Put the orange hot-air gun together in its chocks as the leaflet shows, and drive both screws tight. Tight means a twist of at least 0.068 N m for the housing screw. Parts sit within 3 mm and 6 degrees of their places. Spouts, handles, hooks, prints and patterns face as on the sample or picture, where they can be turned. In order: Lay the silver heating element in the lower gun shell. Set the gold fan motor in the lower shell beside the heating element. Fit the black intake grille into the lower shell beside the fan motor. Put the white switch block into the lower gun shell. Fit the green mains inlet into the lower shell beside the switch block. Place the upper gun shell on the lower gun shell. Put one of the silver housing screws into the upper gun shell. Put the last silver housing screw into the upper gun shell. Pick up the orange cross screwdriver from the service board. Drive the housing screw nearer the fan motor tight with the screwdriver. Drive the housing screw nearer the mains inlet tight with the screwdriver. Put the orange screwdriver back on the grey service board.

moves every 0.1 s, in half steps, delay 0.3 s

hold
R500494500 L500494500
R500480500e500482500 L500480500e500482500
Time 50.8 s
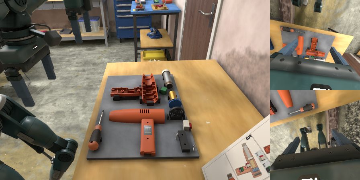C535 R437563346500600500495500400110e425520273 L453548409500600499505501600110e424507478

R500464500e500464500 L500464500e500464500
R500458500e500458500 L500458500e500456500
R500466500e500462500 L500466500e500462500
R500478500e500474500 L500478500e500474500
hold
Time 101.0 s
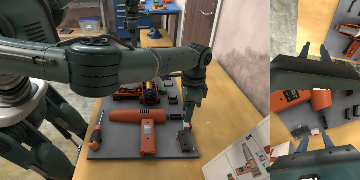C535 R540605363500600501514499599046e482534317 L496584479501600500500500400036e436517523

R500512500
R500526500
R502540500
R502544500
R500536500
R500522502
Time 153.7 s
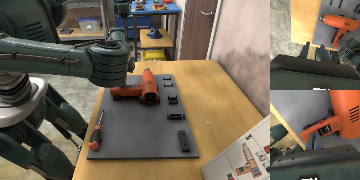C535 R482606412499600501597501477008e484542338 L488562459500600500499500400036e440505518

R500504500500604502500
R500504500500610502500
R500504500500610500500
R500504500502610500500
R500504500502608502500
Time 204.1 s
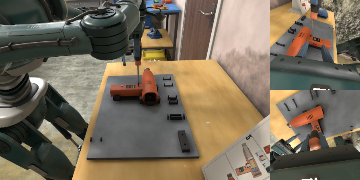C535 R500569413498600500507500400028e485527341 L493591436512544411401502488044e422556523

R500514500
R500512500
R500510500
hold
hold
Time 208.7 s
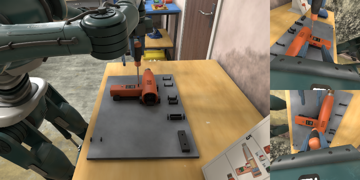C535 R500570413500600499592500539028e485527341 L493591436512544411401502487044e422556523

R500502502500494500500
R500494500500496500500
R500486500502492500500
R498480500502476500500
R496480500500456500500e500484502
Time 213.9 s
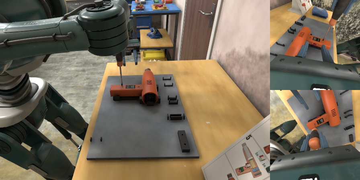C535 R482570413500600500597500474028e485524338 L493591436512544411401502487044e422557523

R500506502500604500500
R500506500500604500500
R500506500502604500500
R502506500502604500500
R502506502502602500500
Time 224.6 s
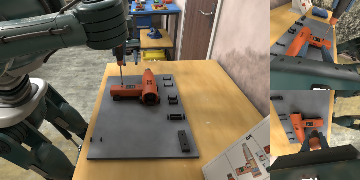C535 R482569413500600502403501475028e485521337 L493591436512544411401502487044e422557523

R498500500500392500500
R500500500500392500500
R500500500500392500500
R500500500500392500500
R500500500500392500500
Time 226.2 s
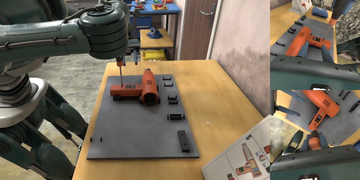C535 R482570412499600500572501431028e485526338 L493591436512544411401502487044e422557523

R500508500502610500500
R500508502502610500500
R502508502502610500500
R502508500502610500500
R502508500502610500500
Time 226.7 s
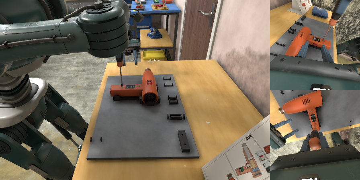C535 R482570412500600501485501401028e485524338 L493591436512544411401502488044e422557523

R500508502502612500500
R500508502502610500500e500490496
R502508502502610500500e500490496
R502508500502610500500e500494496
R502508500502610498500e498492496
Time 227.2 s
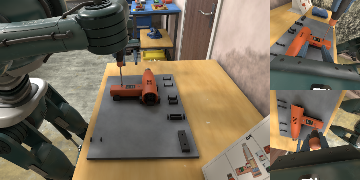C535 R482570413500600501404500471028e485522338 L493591436512544411401502488044e422557523

R500508500502610498500
R502508500500610500500
R502508500500610500500
R502508500500610498500
R500508500500610498500
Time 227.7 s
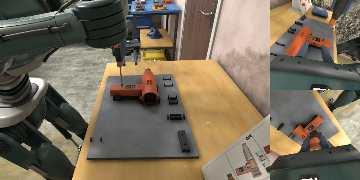C535 R482570412500600501419500558028e484519337 L493591436512544411401502487044e422557523

R502508500500612500500
R502508500500610500500
R502508500500610498500
R500508500500610498500
R502508500500604500500
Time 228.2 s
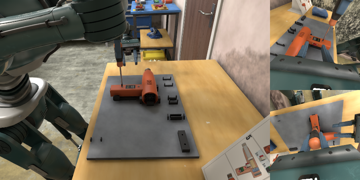C535 R482570413500600500508500600028e484517338 L493591436512544411401502487044e422557523

R502508500500564500500
R500508500500524500500
hold
hold
R502500498
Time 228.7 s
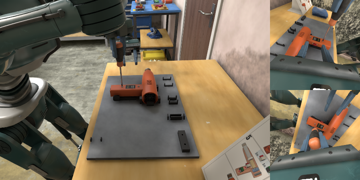C535 R482570413500600500582500557028e483514338 L493591436512544411401502487044e422557523

R502494500500494500500
R500492500500456498500
R500494500500414498500
R500498500500396500500
R500500500500394500500
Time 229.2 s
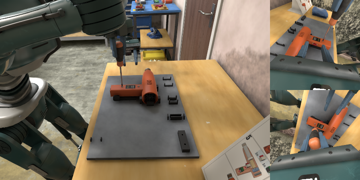C535 R482569413500600500579500561028e483514338 L493591436512544411401502487044e422557523

R500500500500392500500
R500500500500392500500
R500500500500392500500
R500500500500392500500
R500500500500394498500
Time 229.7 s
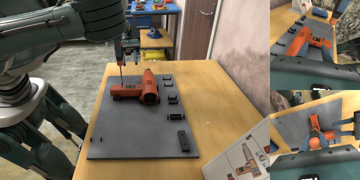C535 R482569413501600500492500600028e484517337 L493591436512544411401502487044e422557523

R500500500500394498500
R500500500500394500500
R500500500500392500500
R500498500500392500500
R500498500500392500500
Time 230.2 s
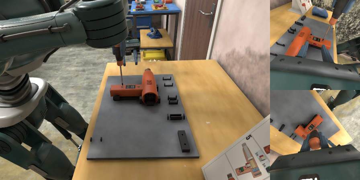C535 R482569413501600501411500545028e484520337 L493591436512544411401502487044e422557523

R500500500500392500500
R500500500500394500500
R500500500500392500500
R498500500500392498500
R498500500500392498500
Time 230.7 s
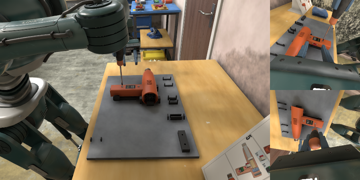C535 R482569413500600502420501439028e485523337 L493591436512544411401502487044e422557523

R500500500498392500500
R500500500498392500500
R500500500500392500500
R500500500500392500500
R500500500500400500500
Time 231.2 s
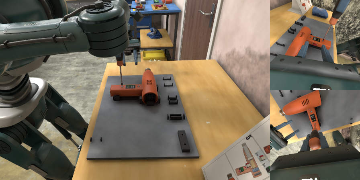C535 R482569413499600501510501401028e485525338 L493591436512544411401502487044e422557523

R500508502500436500500
R500514500
R500510500
R500510500500500500500
hold
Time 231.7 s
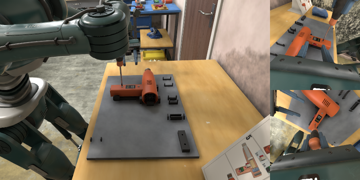C535 R482570413499600500571501430028e485526338 L493591436512544411401502487044e422557523

hold
R500510500502546500500
R500510500502592500500
R500508500500608500500
R500508502500610500500
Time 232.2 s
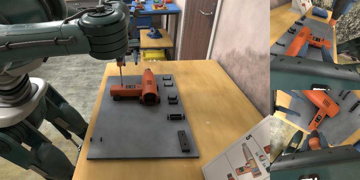C535 R482570413500600500569500427028e485526338 L493591436512544411401502487044e422557523

R500508500502610500500
R500508500502610500500
R502508500502610500500
R502508502502610500500
R502508502502610500500
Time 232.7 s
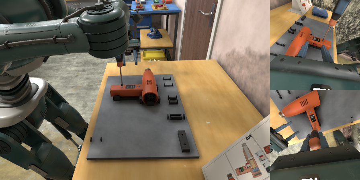C535 R482570412500600501475501403028e485525338 L493591436512544411401502488044e422557523

R500508502502610500500
R500508500502610500500
R500508500502610500500
R502508502502612500500
R502508502502610500500
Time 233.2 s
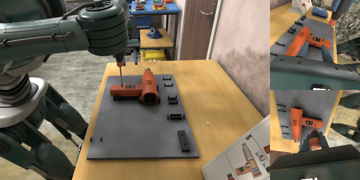C535 R482570413500600501405500470028e485524338 L493591436512544411401502487044e422557523

R502508500502610498500
R500508500502610498500
R502508500502610500500
R502508502500610500500
R502508502500610500500
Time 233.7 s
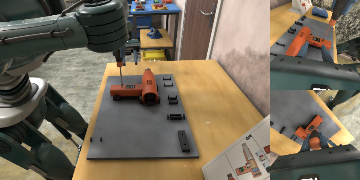C535 R482570412500600501425500566028e485522338 L493591436512544411401502487044e422557523

R502508500500610498500
R502508500502612498500
R502508500500610498500
R502508500500608500500
R502508500500602500500
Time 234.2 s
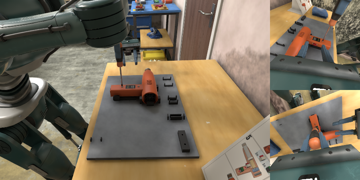C535 R482570413500600500518500598028e484520338 L493591436512544411401502487044e422557523

R500508498500564500500
R500508500500524498500
hold
R502508500500502500500
R502506498
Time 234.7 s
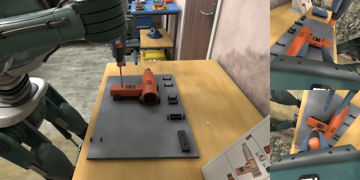C535 R482570413500600500582500557028e484518338 L493591436512544411401502487044e422557523

R502500498
R500494500500494500500
R500492500500456498500
R500494500500414498500
R500498500500396500500
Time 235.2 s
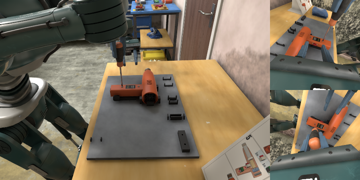C535 R482570413500600500583500556028e484517338 L493591436512544411401502487044e422557523

R500500500500394500500
R500500500500394500500
R500500500500394500500
R500500500500392500500
R500498500500392498500
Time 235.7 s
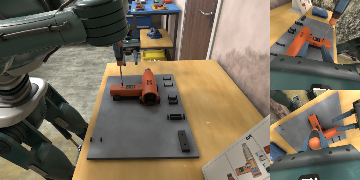C535 R482569413501600501513499599028e484519338 L493591436512544411401502487044e422557523

R500498500500392498500
R500500500500392500500
R500502500500392500500
R500500500500392500500
R500498500500392500500
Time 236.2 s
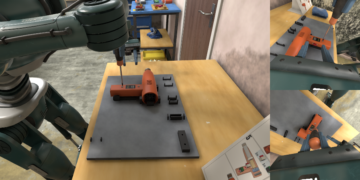C535 R482569413501600501422500563028e485521337 L493591436512544411401502487044e422557523

R500500500500392500500
R500500500500392498500
R500500500500394498500
R500500500498394500500
R500500502498392500500
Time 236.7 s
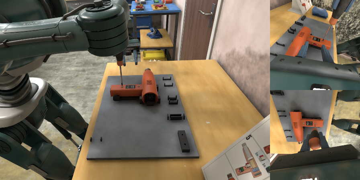C535 R482569413500600502406501466028e485524337 L493591436512544411401502487044e422557523

R500500502500392500500
R500500500500392500500
R500500498500392500500
R498500500500392500500
R498500500500392500500
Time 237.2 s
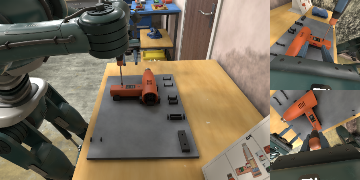C535 R482569413500600501480501402028e485525338 L493591436512544411401502487044e422557523

R500500500500398500500
R500508500500438500500
R500514500500478500500
R500510500
hold
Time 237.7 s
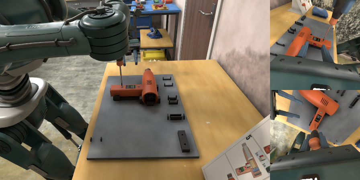C535 R482569413499600501569501427028e485526338 L493591436512544411401502487044e422557523

hold
R500510500500546500500
R500510502500592500500
R500508500502608500500
R500508500502610500500
R500508502502610502500
